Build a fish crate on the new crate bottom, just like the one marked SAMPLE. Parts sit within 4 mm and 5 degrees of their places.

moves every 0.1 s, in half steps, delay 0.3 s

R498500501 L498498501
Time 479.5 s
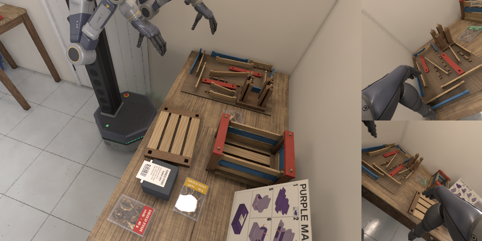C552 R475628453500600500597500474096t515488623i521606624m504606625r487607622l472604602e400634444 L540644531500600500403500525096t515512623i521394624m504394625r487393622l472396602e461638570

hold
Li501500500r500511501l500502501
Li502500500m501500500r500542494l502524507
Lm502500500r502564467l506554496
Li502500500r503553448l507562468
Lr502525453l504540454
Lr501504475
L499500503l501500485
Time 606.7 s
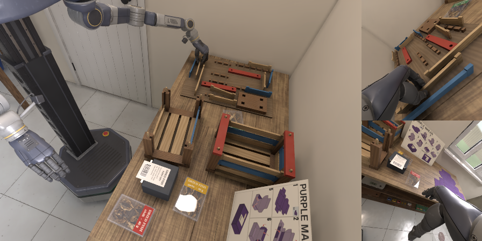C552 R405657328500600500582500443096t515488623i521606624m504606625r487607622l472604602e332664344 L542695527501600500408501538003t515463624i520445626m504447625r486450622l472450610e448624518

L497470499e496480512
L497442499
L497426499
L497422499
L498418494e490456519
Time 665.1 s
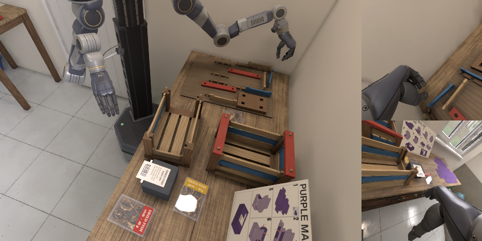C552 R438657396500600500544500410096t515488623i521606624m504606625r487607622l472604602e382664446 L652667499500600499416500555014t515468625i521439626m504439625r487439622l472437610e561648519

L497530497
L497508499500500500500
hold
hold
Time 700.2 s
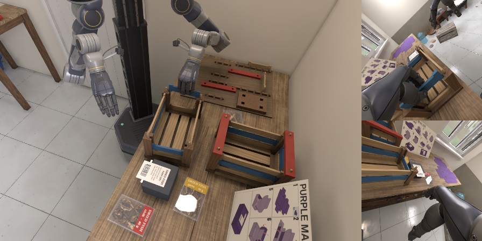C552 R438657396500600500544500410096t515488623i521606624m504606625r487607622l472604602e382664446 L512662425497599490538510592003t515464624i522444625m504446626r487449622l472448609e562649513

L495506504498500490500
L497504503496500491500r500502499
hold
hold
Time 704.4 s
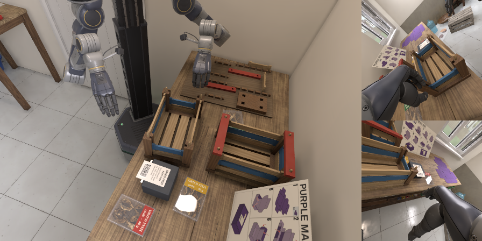C552 R438657396500600500544500410096t515488623i521606624m504606625r487607622l472604602e382664446 L534658436505600494513505599015t515468624i521438625m504438626r487438622l472436609e560646530

L609512555503460492500t500501500i500499500m500499500r501499500
L607512556504462494500
L609510555504462494500e482490531
L609510555506462493500e492488523
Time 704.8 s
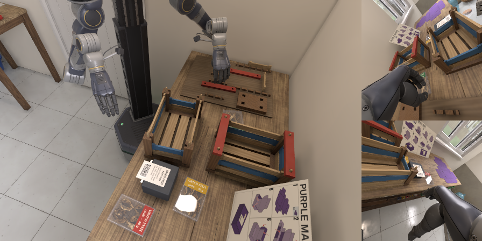C552 R438658396500600500544500410096t515488623i521606624m504606625r487607622l472604602e382664446 L558661448511599499484503599015t515468624i521438625m504438626r487438622l472435609e550647544

L609512555507460495500l500499500e497490514
L609512555505460496500e501492508
L609510555505462496500e508490503
L609510555507462495500e514488498
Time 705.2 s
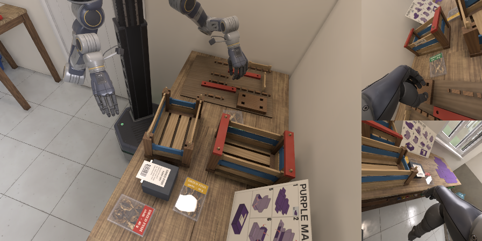C552 R438658396500600500544500410096t515488623i521606624m504606625r487607622l472604602e382664446 L582663461514599506456500590017t515469624i521437625m504437626r488437622l472435609e547645550

L609510555507462495500t500501500m500499500r500499500e521486494
L609510555507462495500e526484490
L608512554507462495500e531482485
L602520549505464496500e529484482
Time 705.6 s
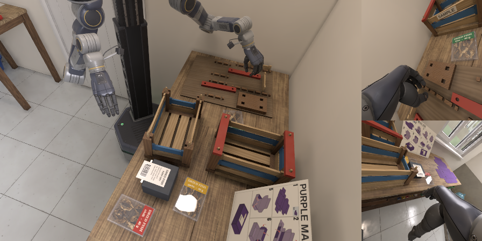C552 R438658396500600500544500410096t515488623i521606624m504606625r487607622l472604602e382664446 L607666473513598515432498573017t515469624i521437625m504437626r488437622l472434609e550642549

L591532545506468498500i500499500e526490479
L568550535504476499500e515502479
L543564521503484497500e501514482
L519564510501492497500
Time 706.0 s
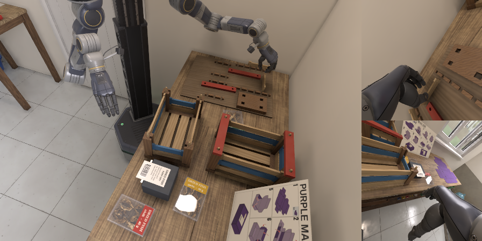C552 R438657396500600500544500410096t515488623i521606624m504606625r487607622l472604602e382664446 L630670485509597522414496551019t515470624i521437625m504436626r488436622l472434609e557639545

L505552502
L497530499
hold
hold
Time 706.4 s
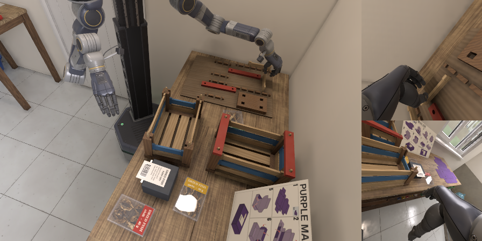C552 R438657396500600500544500410096t515488623i521606624m504606625r487607622l472604602e382664446 L639683489507597524409496541019t515470624i521436625m504436626r488436622l472434609e556642542

L498498501
hold
hold
hold
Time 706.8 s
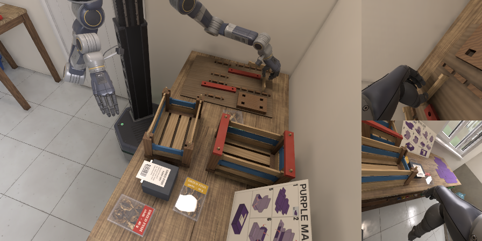C552 R438657396500600500544500410096t515488623i521606624m504606625r487607622l472604602e382664446 L639686489507597524409496542019t515470624i521436625m504436626r488436622l472434609e556643542

hold
hold
L496496500
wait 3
L498522501
L498544501502498499500
L496550501
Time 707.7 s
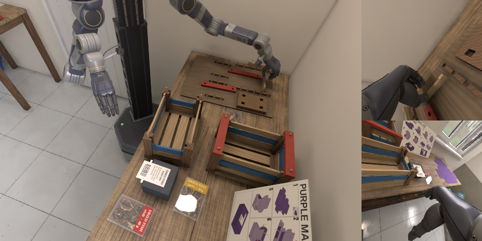C552 R438657396500600500544500410096t515488623i521606624m504606625r487607622l472604602e382664446 L639686489507597524409496542019t515470624i521436625m504436626r488436622l472434609e556643542

L498544501500500500500t500496500i500504500m500505500r500504500l500504500
L498526501t500495500i500505500m500506500r500505500l500505500
L498508501i500505500m500506500r500505500l500505500
Lt500496500i500506500m500506499r500505500l500505500e502496506
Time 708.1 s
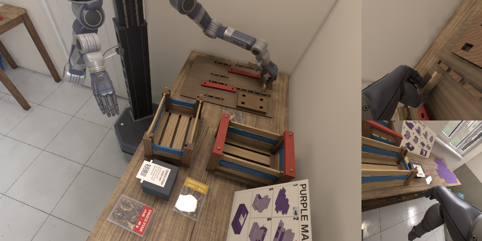C552 R438658396500600500544500410096t515488623i521606624m504606625r487607622l472604602e382664446 L639696489507597525409496541018t515470624i521437625m504437626r488436622l472435609e554646540

Lt500496500i500506500m500506499r500505500l500505500
Lt500496500i500506500m500506500r500505500l500505500
Lt500499500i500502499m500503500r500506500l501506500
Lt501492497i500504498m500500499r500506500l501505500
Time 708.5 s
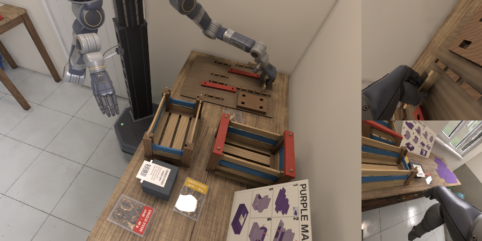C552 R438658396500600500544500410096t515488623i521606624m504606625r487607622l472604602e382664446 L639697489507597525409496541006t515465625i521443626m504445625r488443622l472441609e554646540

Lt502485495i499507497m500501498
L498494501t502481493i499509497m500503498l500502500
L498472501m500504498r500503498
L498446501i500511496m500505498r500504498l500501500
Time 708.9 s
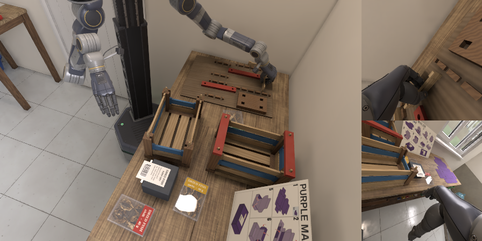C552 R438657396500600500544500410096t515488623i521606624m504606625r487607622l472604602e382664446 L639697489507597525409496541004t515464624i521444626m504446625r488449622l473447609e554646540

L496432500i500512495
L495424498500502500500r500502499e517472510
L485420489500504500500t500483494e518470512
L474420478500508500500e516472508
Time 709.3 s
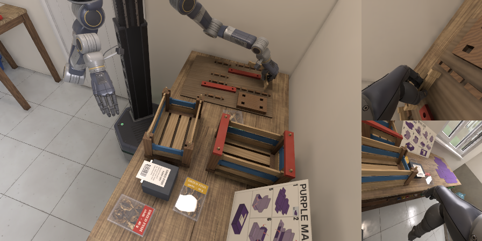C552 R438657396500600500544500410096t515488623i521606624m504606625r487607622l472604602e382664446 L639688489507597525409496541003t516463624i521444626m504446625r487450622l473449609e555644542

L454430460500514500500e512482504
L434442443500518500500e510490498
L418460430501522502500e510498492
L410474420501526502500e508502484
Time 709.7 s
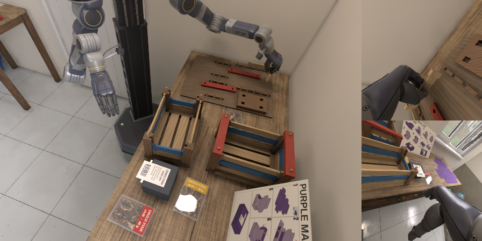C552 R438657396500600500544500410096t515488623i521606624m504606625r487607622l472604602e382664446 L633671483509597524412497547003t515463624i522444626m504447625r487449622l473449609e558638544

L406480417500528500500e511504478
L405482415500528500500e515502472
L404482418499528503500e520500464
L404482418501528502500e526496457
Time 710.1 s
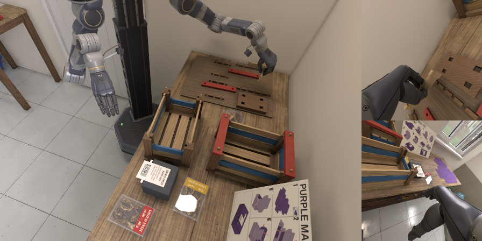C552 R438657396500600500544500410096t515488623i521606624m504606625r487607622l472604602e382664446 L614664466514596523422497563003t515463624i522444626m504447625r487449622l473449609e560639541

L406482417500528500500e528494448
L406482417500528500500e530492440
L407482419499528503500t499483494i499511496r501503499e529490432
L407482419499528503500e527488422
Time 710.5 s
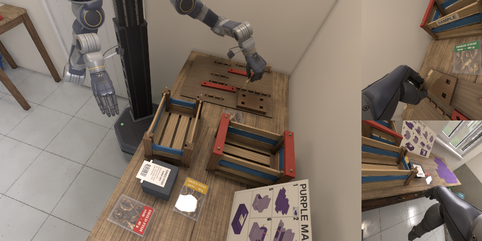C552 R438657396500600500544500410096t515488623i521606624m504606625r487607622l472604602e382664446 L594661448518596519437496578003t515463624i522444626m504447625r487449622l473449609e565638531

L406480417500528500500e524486415
L406480417500528500500e519482408
L407482419500528500500e511480405
L407482419498528501500e504480403
